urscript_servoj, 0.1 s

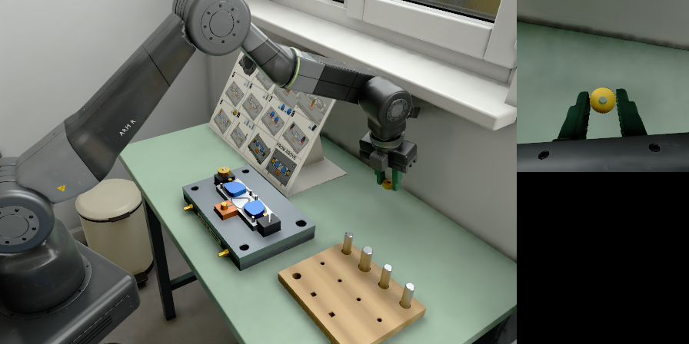R joints 32 60 50 5 53 -24, 658 -427 52, 27 -9 -96, -17 -98 4, 28. Torso joints 355. Camera -166 -630 611, 69 47 -56, 56 -83 0
servoj([0.5512, 1.0535, 0.8696, 0.0809, 0.9319, -0.4209])
rq_move(190)
set_torso([0.355])

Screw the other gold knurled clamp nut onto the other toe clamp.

servoj([0.5638, 0.9710, 0.9824, 0.1089, 0.9959, -0.7807])
rq_move(255)
